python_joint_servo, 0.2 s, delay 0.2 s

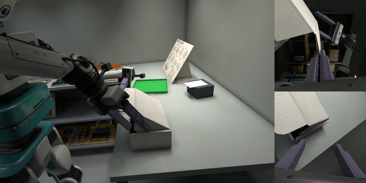R joints 121 39 -128 119 68 -50 36, 522 -142 150, 53 13 -84, 70 -62 34, 78. L joints 30 36 -26 77 133 -85 13, 459 110 176, -13 -99 2, 16 0 99, 2. Torso joints 403. Base. Camera 545 -562 467, -2 91 -42, 100 -2 -10
right.servo_j([2.104, 0.684, -2.234, 2.085, 1.180, -0.868, 0.632])
right.gripper.move(0.078)
left.servo_j([0.529, 0.626, -0.450, 1.341, 2.329, -1.485, 0.229])
left.gripper.move(0.002)
torso.move(0.403)
base.move(0.000, 0.000, 0.000)

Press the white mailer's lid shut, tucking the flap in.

right.servo_j([1.998, 0.629, -2.069, 1.700, 1.815, -1.016, -0.385])
right.gripper.move(0.102)
left.servo_j([0.529, 0.624, -0.450, 1.335, 2.328, -1.489, 0.220])
left.gripper.move(0.000)
torso.move(0.404)
